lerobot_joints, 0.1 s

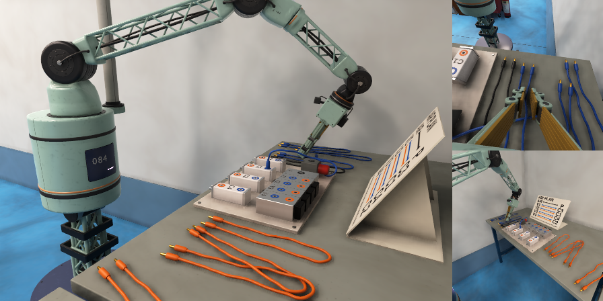R joints -30 67 62 15 78 23, 730 505 835, -51 0 -86, 0 100 0, 15. Torso joints 155. Base. Camera 1077 -735 1208, -48 83 -29, 87 50 0
{"j1.pos": -30.1, "j2.pos": 67.2, "j3.pos": 62.5, "j4.pos": 15.0, "j5.pos": 77.6, "j6.pos": 23.4, "grip.pos": 9, "t1.pos": 154.9, "forward.pos": 0.0, "left.pos": 0.0, "turn_left.pos": 0.0}

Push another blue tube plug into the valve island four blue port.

{"j1.pos": -30.1, "j2.pos": 67.4, "j3.pos": 62.8, "j4.pos": 15.0, "j5.pos": 76.8, "j6.pos": 23.3, "grip.pos": 9, "t1.pos": 155.0, "forward.pos": 0.0, "left.pos": 0.1, "turn_left.pos": 0.0}
